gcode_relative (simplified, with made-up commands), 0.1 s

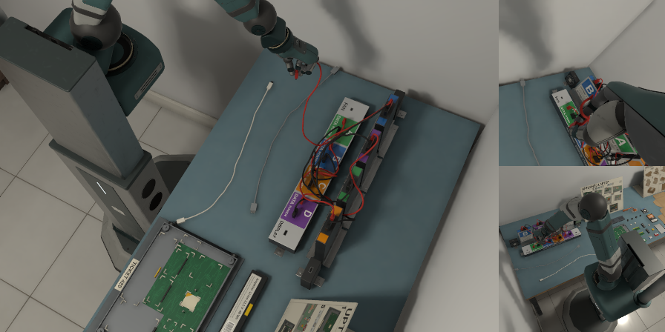R 283 -395 253, -5 14 -99, 44 -89 -15, 0, tips 16 37 124, 16 55 125, 6 45 63. Base. Camera -459 -804 1431, 35 29 -89, 52 -85 -7

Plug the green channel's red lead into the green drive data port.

G91 G1 X-11.4 Y-14.1 Z3.1 A-1.2 B-1.4 C-3.2 S0.0
